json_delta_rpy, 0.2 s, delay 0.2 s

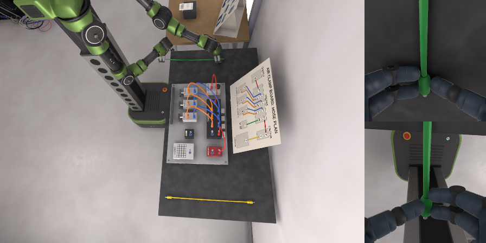R 245 72 844, -33 -10 -94, 17 -98 5, 4, tips 0 -9 127, 12 12 131, -12 12 132. L 705 74 823, 33 -9 -94, 11 99 -5, 10, tips 0 14 129, 12 -14 130, -12 -14 131. Base. Camera 597 -849 2014, -12 33 -94, 99 5 -11

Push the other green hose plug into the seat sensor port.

{"right": {"grip": 0.00}, "left": {"grip": 0.00, "thumb": {"thumb_x": 0.0, "thumb_y": -3.7, "thumb_z": -2.9}, "index": {"index_x": 0.0, "index_y": 0.5, "index_z": -2.0}, "middle": {"middle_x": 0.0, "middle_y": 2.2, "middle_z": -1.8}}}
